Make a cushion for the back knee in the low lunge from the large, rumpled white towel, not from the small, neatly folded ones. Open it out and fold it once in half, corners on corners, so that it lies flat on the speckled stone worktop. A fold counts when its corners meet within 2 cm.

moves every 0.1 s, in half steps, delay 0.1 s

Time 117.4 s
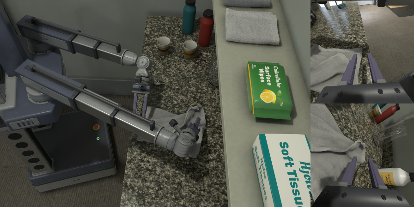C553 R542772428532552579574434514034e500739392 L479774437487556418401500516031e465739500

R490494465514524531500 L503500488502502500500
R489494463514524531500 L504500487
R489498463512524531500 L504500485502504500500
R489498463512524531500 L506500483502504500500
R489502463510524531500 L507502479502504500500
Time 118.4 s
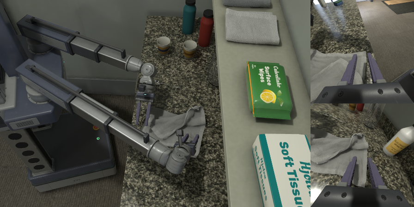C553 R537774410537555575593480470034e494739379 L482777427483559421402500521031e471739489

R490516471501522528500 L510506469506504497500
R491516475499520526500 L510506471
R493516479499518522500 L507506473506502499500
R494514485498516518500 L505504477504502500500
R497506492
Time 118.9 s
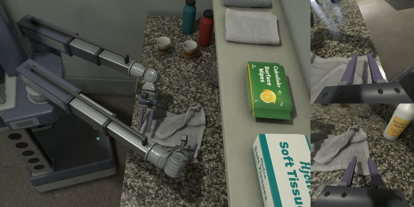C553 R536779404537562570589498455034e493739376 L484779420482563424403500524031e474739480

R498502498499504504500 L501498496
hold
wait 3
R500508502492500503500 L500510502508500497500
R500522502485500508500 L500524502516500496500
R498532502479500511500 L498534500522500495500
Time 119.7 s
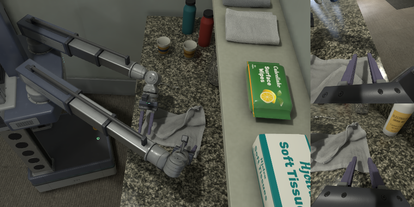C553 R536780404536565567588500453034e494739378 L485780419482565426403500524031e475739478

R498534500479500513500 L498536502524500495500
R498530500479500511500 L498532502523500493500
R500526502481500508500 L500526502519500494500
R498518502485500508500 L500518502516500496500
R498512502491500505500 L498512502512500499500
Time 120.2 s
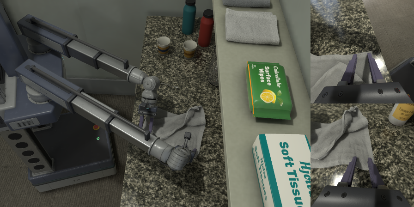C553 R536788404530577556588500453034e496739384 L485788419485577439403500524031e473739471

R500504500494500503500 L500506502
R500500502
hold
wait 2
L498498502502500498500
L498500502
